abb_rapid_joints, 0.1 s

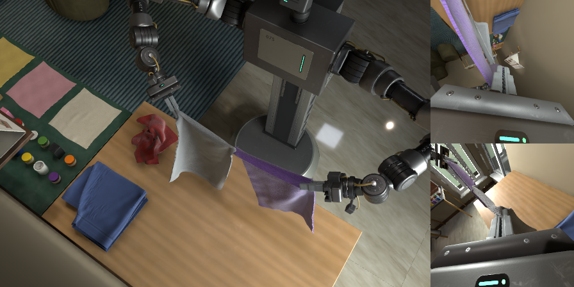R joints 129 55 -124 113 -17 20 -68, 562 -183 1269, 36 78 -50, 86 -49 -15, 3. L joints 126 68 -123 101 -17 42 -133, 563 305 1267, 32 -87 -38, 81 3 59, 3. Torso joints 804. Base. Camera 1091 356 2482, -37 -27 -89, -54 84 -3
T_ROB_R: MoveAbsJ [129.3,55.0,-123.6,113.4,-17.5,19.5,-68.0], vmax, fine, tool0;
T_ROB_R: g_MoveTo 2.5;
T_ROB_L: MoveAbsJ [125.9,68.4,-123.2,101.1,-17.3,42.2,-133.2], vmax, fine, tool0;
T_ROB_L: g_MoveTo 2.8;
Set_torso [804.5];
Set_base [0.0,0.0,0.0];

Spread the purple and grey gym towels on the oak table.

T_ROB_R: MoveAbsJ [129.5,55.1,-123.6,113.5,-17.6,19.5,-68.1], vmax, fine, tool0;
T_ROB_R: g_MoveTo 0.0;
T_ROB_L: MoveAbsJ [126.0,68.3,-123.1,101.1,-17.4,42.3,-133.3], vmax, fine, tool0;
T_ROB_L: g_MoveTo 0.8;
